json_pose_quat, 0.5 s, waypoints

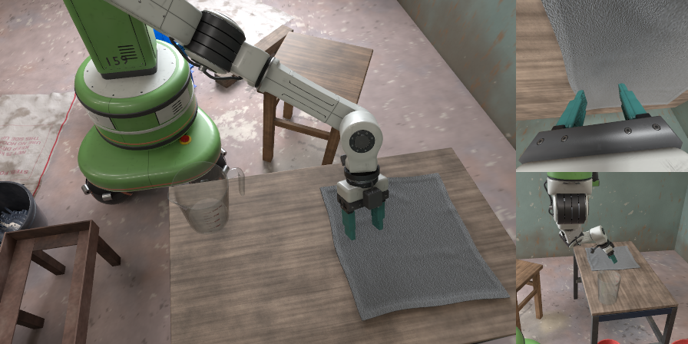R 662 564 52, 49 9 -87, -19 98 0, 59. Camera 934 279 723, -56 9 -82, 17 99 0
{"arm": {"position": [0.662, 0.564, 0.052], "rotation": [0.257, -0.090, 0.962, 0.024], "gripper": 0.059}}

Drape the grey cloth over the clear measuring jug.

{"arm": {"position": [0.662, 0.564, 0.021]}}
